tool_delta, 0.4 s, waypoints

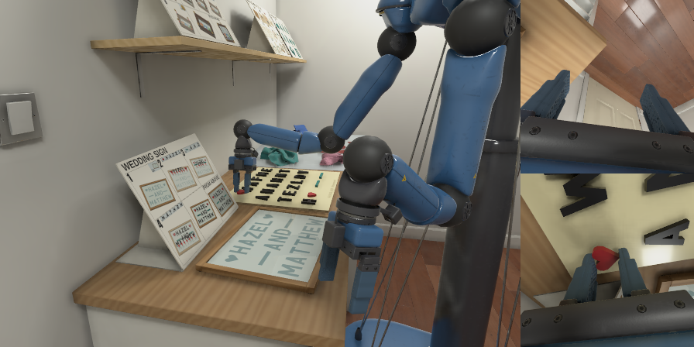R -78 421 1230, -6 98 -19, 95 0 -31, 31. L 131 355 508, -17 98 -12, 30 -6 -95, 94. Base. Camera 463, -1 28 96, 100 2 0

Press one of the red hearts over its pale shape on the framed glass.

R398600514501500501490 L500500500 B500500500
